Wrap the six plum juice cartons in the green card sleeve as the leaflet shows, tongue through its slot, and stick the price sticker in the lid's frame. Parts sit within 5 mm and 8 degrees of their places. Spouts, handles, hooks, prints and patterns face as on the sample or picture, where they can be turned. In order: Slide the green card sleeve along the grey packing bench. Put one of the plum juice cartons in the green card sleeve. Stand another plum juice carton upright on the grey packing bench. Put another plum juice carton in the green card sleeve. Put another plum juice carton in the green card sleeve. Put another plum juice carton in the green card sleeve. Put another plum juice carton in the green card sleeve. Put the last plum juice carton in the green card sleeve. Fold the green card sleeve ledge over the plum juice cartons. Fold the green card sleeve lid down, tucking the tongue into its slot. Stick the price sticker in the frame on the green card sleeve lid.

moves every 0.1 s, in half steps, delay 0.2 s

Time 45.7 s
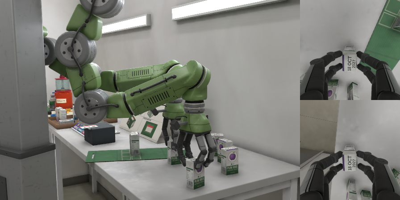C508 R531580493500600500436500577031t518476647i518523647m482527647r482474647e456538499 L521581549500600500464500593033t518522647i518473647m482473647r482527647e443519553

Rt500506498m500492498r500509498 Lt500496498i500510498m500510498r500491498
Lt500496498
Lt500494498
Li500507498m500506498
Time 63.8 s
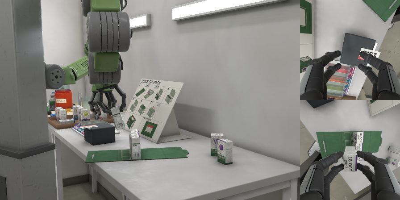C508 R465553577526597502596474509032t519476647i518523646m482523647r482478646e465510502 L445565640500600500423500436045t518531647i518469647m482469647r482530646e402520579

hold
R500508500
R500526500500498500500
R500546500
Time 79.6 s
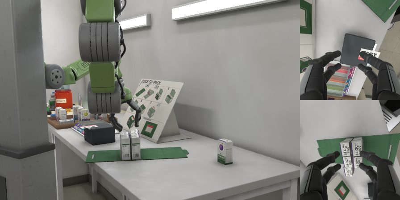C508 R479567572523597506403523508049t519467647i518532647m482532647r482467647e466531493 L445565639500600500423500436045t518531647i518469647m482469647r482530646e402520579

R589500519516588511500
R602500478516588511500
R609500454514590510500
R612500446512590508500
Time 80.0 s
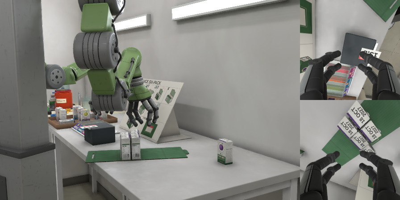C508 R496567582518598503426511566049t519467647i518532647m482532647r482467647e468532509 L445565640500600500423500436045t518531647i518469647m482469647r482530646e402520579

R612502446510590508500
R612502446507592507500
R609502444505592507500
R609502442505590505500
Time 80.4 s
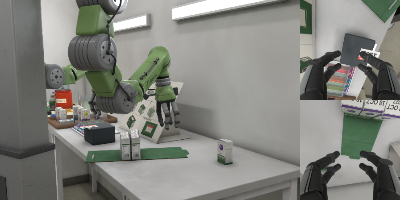C508 R520568571512599502483500599049t519467647i518532647m482532647r482467647e472534510 L445565639500600500423500436045t518531647i518469647m482469647r482530646e401520578

R609500440503590506500
R606500439503590506500
R608500438503590506500
R605500443503588506500
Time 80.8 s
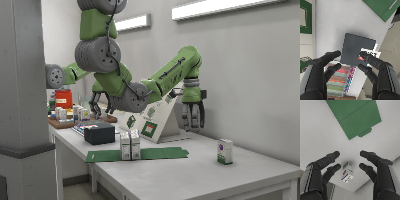C508 R540568561507600499541498591049t519467647i518532647m482532647r482467647e482533513 L445565640500600500423500436045t518531647i518469647m482469647r482530646e401520578

R587498453503574506500
R564498463503554504500
R533498479500530500500
R507498493500510498500
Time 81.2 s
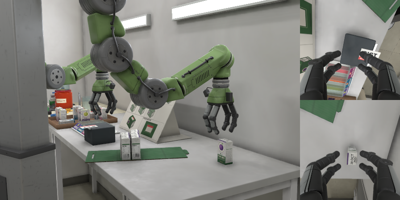C508 R564568548500600500589501546049t519467647i518532647m482532647r482467647e497531515 L445565639500600500423500436045t518531647i518469647m482469647r482530646e401520578

R496498499
hold
hold
hold
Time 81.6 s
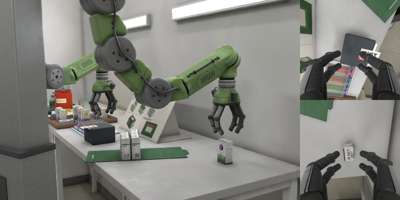C508 R566568547500600500593500538049t519467647i518532647m482532647r482467647e501530515 L445565639500600500423500436045t518531647i518469647m482469647r482530646e401520578

R498498500
R496498501
R496498501
hold
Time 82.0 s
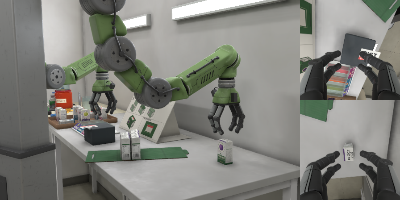C508 R566568547500600500592500538049t519467647i518532647m482532647r482467647e500530515 L445565639500600500423500436045t518531647i518469647m482469647r482530646e401520578

hold
R496516499500496500500t500503500i500497500m500496499r500503500
R493536497500494500500t500506499i500493499m500492498r500507499
R493540497500494500500t500501500i500499500m500499500r500501500
R497534496t500505499i500494499m500494499r500506499
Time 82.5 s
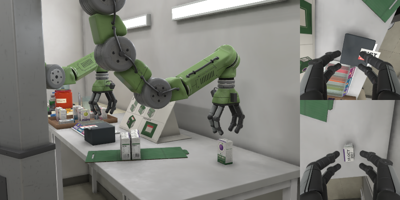C508 R566570547500600500592500539049t519468647i518532647m482532647r482467647e500531515 L445565639500600500423500436045t518531647i518469647m482469647r482530646e401520578

R498530498t500501500i500499500m500500501r500501500
R498528498t500503499i500496499m500496499r500504499
R498516498t500500501i500501501m500501501r500500501
R498504498m500501500
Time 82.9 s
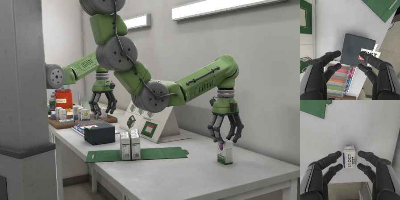C508 R566578547500600500591501542038t519473646i518527646m482526646r482473646e498534514 L445565639500600500423500436045t518531647i518469647m482469647r482530646e401520578

hold
Rt500503500i500497500m500497500r500502500
Rt500506500i500494500m500495500r500505500
Rt500506499r500505500
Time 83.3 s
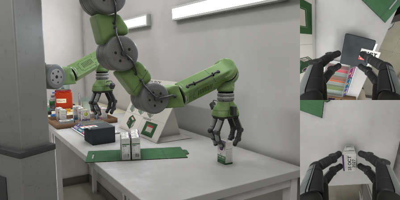C508 R566580547500600500591500542039t519473647i518528647m482527646r482473647e498534514 L445565639500600500423500436045t518531647i518469647m482469647r482530646e401520578

Rt500501500i500494500m500501500r500501500
Ri500498500
Rt500505498i500495498m500493498r500506498
Rt500509497i500493497m500490497r500510497
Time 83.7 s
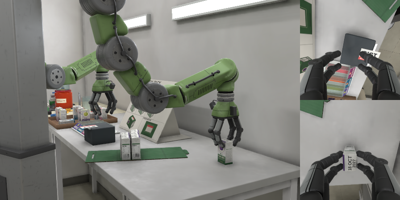C508 R566580547500600500591500542031t519477647i518523647m482526647r482475647e498534514 L445565639500600500423500436045t518531647i518469647m482469647r482530646e401520578

Rm500491498
Rt500507498i500493498r500508498
Ri500492498m500491498
hold
hold
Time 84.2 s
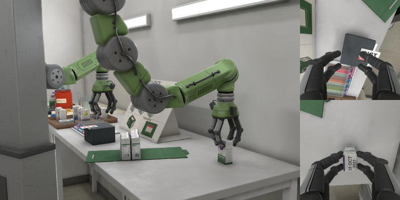C508 R566580547500600500591500542028t519478646i518522646m482525646r482477646e498534514 L445565639500600500423500436045t518531647i518469647m482469647r482530646e401520578

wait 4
R498488498 L475492509500494500500
R498472498500498500500 L451486522500486500500
R496442499500488498500 L425484533500478500500
R496416499500474498500 L408486540500472500500
R493398503499464496500 L398496544500470500500
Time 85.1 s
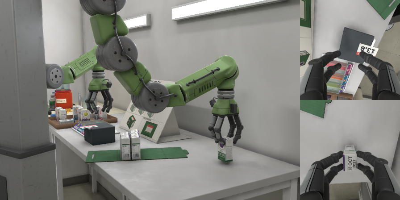C508 R566577546500600500590500543028t519478646i518522646m482525646r482477646e498534514 L439563643500600500427500431045t518531647i518469647m482469647r482530646e400519579

R486398511499456496500 L403508545500470500500
R468420526497446496500e499458506 L418514538502474500500e482502514
R448448545495440497500 L438512528502480502500
R428474561493434495500 L466508515
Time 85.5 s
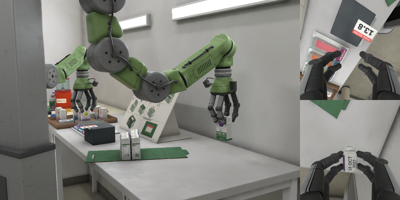C508 R564557548503600500575498567028t519478646i518522646m482525646r482477646e499526515 L419563652501600499444500417045t518531647i518469647m482469647r482530646e395520581

R416492571493430495500 L488504502
R411498576493428495500 L500498498500500500500
R411498576493428495500
R410498570493428495500
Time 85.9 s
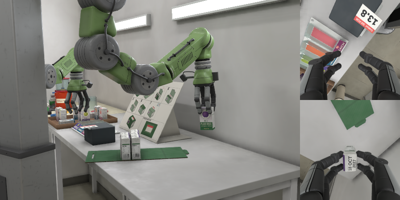C508 R551552560507600498540499592028t519478646i518522646m482525646r482477646e490520517 L413565655500600500449500414045t518531647i518469647m482469647r482530646e393520582

R407500567493430497500
R403500557491430498500
R400500550491428498500
R395498538489428498500
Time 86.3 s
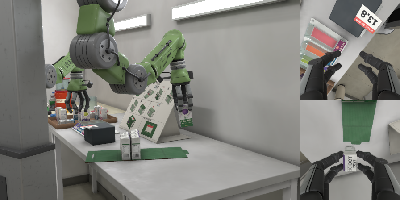C508 R532552575513599497488504599028t519478646i518522646m482525646r482477646e482520520 L413565655500600500449500414045t518531647i518469647m482469647r482530646e393520582

R392500531489430496500
R388500524487430496500
R387500518485430497500t499505499
R385500514485430497500
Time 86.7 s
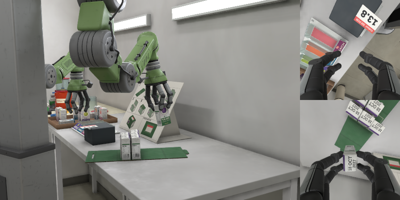C508 R510552585518598497440513579028t519478646i518522646m482525646r482477646e473519519 L413565655500600500449500414045t518531647i518469647m482469647r482530646e393520582

R385502514485430499500
R385502514485430499500
R387500514485432497500
R405500512489444498500
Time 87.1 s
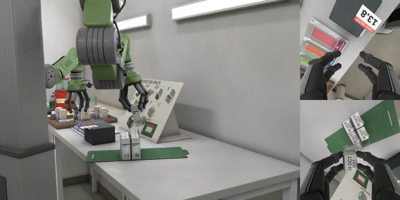C508 R482553589523597496407523530028t518478647i518522646m482525646r482477646e467516518 L413565655500600500449500414045t518531647i518469647m482469647r482530646e393520582

R430500507492458500500
R464500503496476501500
R490498500
hold
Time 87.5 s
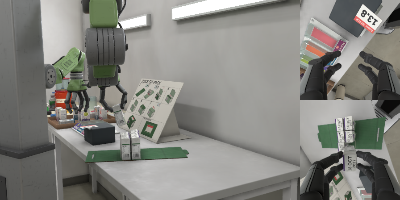C508 R464553592527596498404527492028t518478647i518522646m482525646r482477646e462513520 L413565655500600500449500414045t518531647i518469647m482469647r482530646e393520582

R501498496
R501502496
R501516496498500500500
R503534493498498500500e503512493
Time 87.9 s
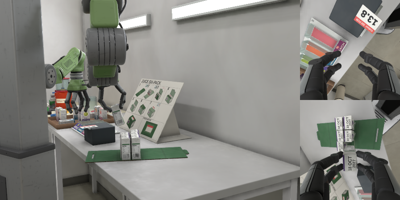C508 R464553592526596498404526490028t518478647i518522646m482525646r482477646e462513520 L413565655500600500449500414045t518531647i518469647m482469647r482530646e393520582

R505554493e504524487 Le500498502
R507568493500498500500
R507572493
R507568493
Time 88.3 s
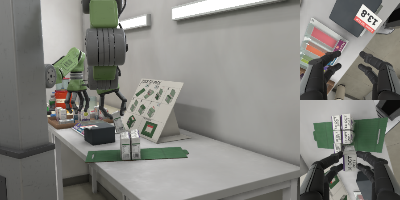C508 R464562591526596497404526489028t518478647i518522646m482525646r482477646e462516518 L413565655500600500449500414045t518531647i518469647m482469647r482530646e393519582

R509554492
R513534493
R513522493
R509516494
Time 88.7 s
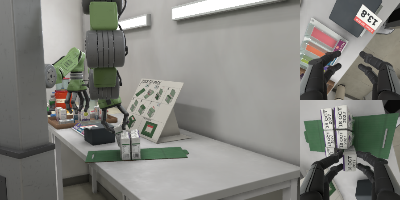C508 R466574590526596497404526489028t518478647i518522646m482525646r482477646e463524516 L413565655500600500449500414045t518531647i518469647m482469647r482530646e393519582

R506512497
R502508498t500505499i499495499m499493499r499505499
Rt500502500i500498500m500498500r500502500
Rt500499500i500501500m500501500r500499500
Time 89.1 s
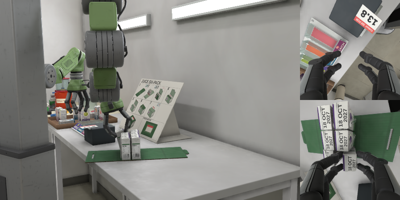C508 R468579590526596497404526489028t518478647i518522646m482525646r482477646e463525515 L413565655500600500449500414045t518531647i518469647m482469647r482530646e393519582

Rt500498500i500501500m500501500r500499500
R501500496t500498500i500502500m500502500r500498500
Rt500498500i500502500m500502500r500498500
Rt500496500i500504500m500504500r500496500
Ri500504500m500503500r500497500
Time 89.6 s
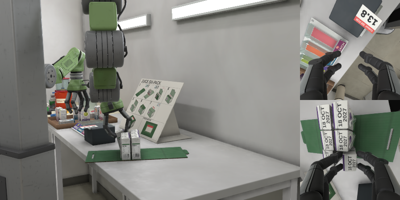C508 R468579590526596498404526489032t518475647i518524647m482527647r482475647e463526515 L413565655500600500449500414045t518531647i518469647m482469647r482530646e393519582

Rm500501500
hold
R500498498
R500496498
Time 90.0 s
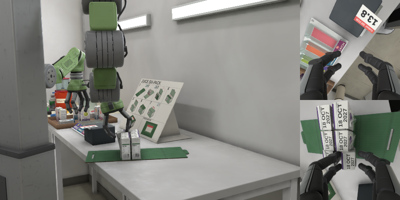C508 R468579589526596497404526489041t518471647i518528647m482530647r482471647e463526515 L413565655500600500449500414045t518531647i518469647m482469647r482530646e393519582

R500492498
R504488497
R506484499
R512486498
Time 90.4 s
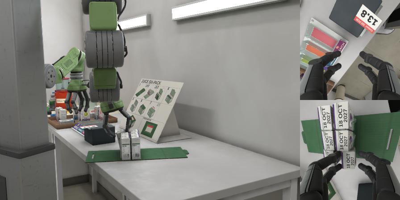C508 R468578590526596498404526489041t518471647i518528647m482530647r482471647e463525515 L413565655500600500449500414045t518531647i518469647m482469647r482530646e393519582

R516488499
R518492499
R516494499
R512496500i500501500
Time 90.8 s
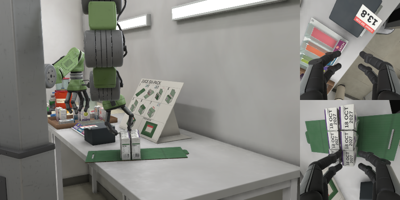C508 R470576590526597498404526489041t518471647i518528647m482530647r482471647e464524515 L413565655500600500449500414045t518531647i518469647m482469647r482530646e393519582

R508492498
R504478497
R502464498
R500460498
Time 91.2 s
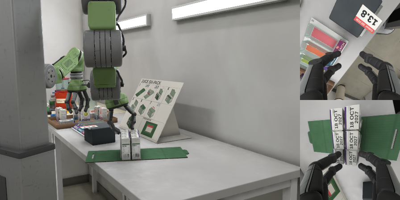C508 R473574590526597497404526489042t518471647i518529647m482530647r482471647e464524515 L413565655500600500449500414045t518531647i518469647m482469647r482530646e393519582

R500466498
R500480498
hold
hold
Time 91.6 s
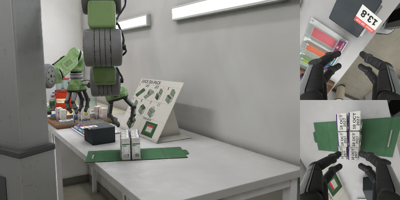C508 R473567590526597498404526489042t518471647i518529647m482530647r482471647e464521516 L413565655500600500449500414045t518531647i518469647m482469647r482530646e393519582

hold
hold
R501500496
hold
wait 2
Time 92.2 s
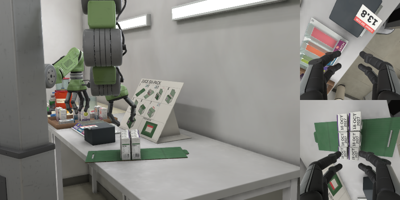C508 R473567590526596498404526489042t518471647i518529647m482530647r482471647e464521516 L413565655500600500449500414045t518531647i518469647m482469647r482530646e393519582

Lt500502501i500498501m500498501r500502501
Lt500512503i500487503m500488503r500513503
Lt500527503i500472503m500472503r500528503
Lt500534501i500464500m500463500r500537500
Lt500531497i500468497m500468497r500532497
Lt500517496i500481496
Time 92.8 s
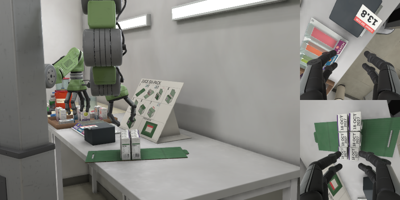C508 R473567590526596497404526489042t518471647i518529647m482530647r482471647e464521516 L413565655500600500449500414082t518550650i518451651m482452650r482548650e393519582

Lt500509497
Lt500503499
Lt500501500
hold
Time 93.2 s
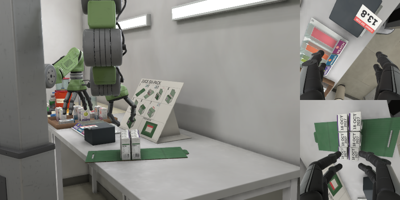C508 R473567590526596498404526489042t518471647i518529647m482530647r482471647e464521516 L413565655500600500449500414126t518574647i518427647m482427647r482573647e393519582

Rt500497500i500502500m500502500r500498500
Rt500487503i500513503m500512503r500487503
Rt500471503i500529503m500529503r500471503
Rt500464500i500537500m500537500r500463500
Rt500467497i500533497m500533497r500467497
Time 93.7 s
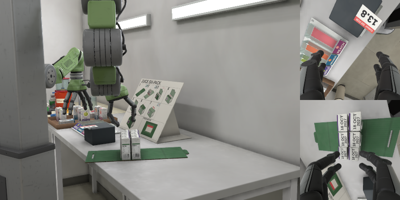C508 R473567590526596498404526489056t518464649i518536649m482536649r482464649e464521516 L413565655500600500449500414126t518574647i518426647m482426647r482574647e393519582

Rt500482496
Rt500492498
hold
hold
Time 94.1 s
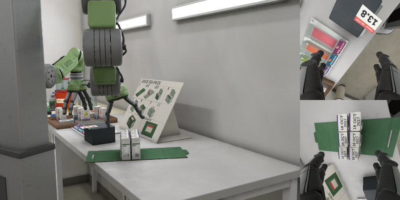C508 R473567590526596498404526489126t518427647i518573647m482572647r482428647e464521516 L413565655500600500449500414126t518574647i518426647m482426647r482574647e393519582

hold
B500504495
B502514481
L498500498 B504528462
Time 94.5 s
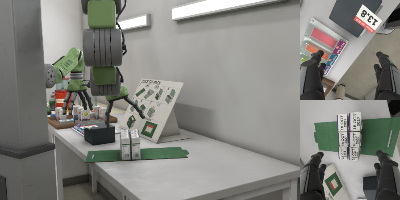C508 R473567590526596497404526489126t518426647i518574647m482574647r482426647e464521516 L413565655500600500449500414126t518574647i518426647m482426647r482574647e393519582

B506538449
R491500508 B506540448
B505534457
B503520474
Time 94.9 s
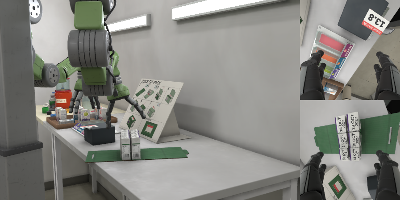C508 R474567590525597495403525500126t518426647i518574647m482574647r482426647e457521518 L421564662500600500439500420126t518574647i518426647m482426647r482574647e393519591

hold
hold
hold
hold
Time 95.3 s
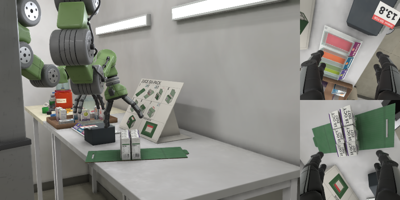C508 R472567594526596492404526506126t518426647i518574647m482574647r482426647e451521521 L424565669501600499435500424126t518574647i518426647m482426647r482574647e393519599

hold
hold
hold
hold
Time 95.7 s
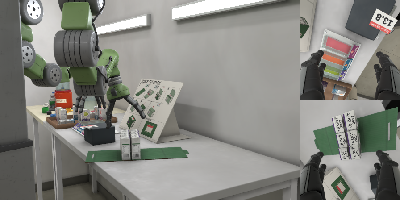C508 R474567591525597493403525506126t518426647i518574647m482574647r482426647e451521521 L426564666500600500435500424126t518574647i518426647m482426647r482574647e393519599

hold
hold
R525492491501498504500t500503500i500497500m500497500r500502500 L525492481502520500500t500497500i500503500m500502500r500497500
R549486493502496508500t500509500i500492500m500492500r500508500 L547490471502544500500t500492500i500508500m500508500r500492500
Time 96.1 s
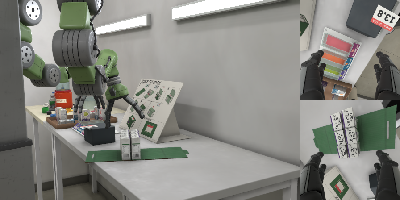C508 R473567593525596493404526506126t518426647i518574647m482574647r482426647e451521521 L425565667501600500435500424126t518574647i518426647m482426647r482574647e393519599

R577482489502494512500t500512500i500489500m500489500r500511500 L575488455502568500500t500488500i500511500m500511500r500488500
R599480483501494514500t500510499i500490499m500490499r500511499 L593486443502584498500t500490500i500511500m500510500r500489500
R608482479501494516500t500508499i500490499m500490499r500510499 L604484435502590498500t500492499i500511499m500510499r500489499
R610488479501494516500t500506500i500490500m500490500r500511500 L604482435504592497500t500494500i500511500m500510500r500489500
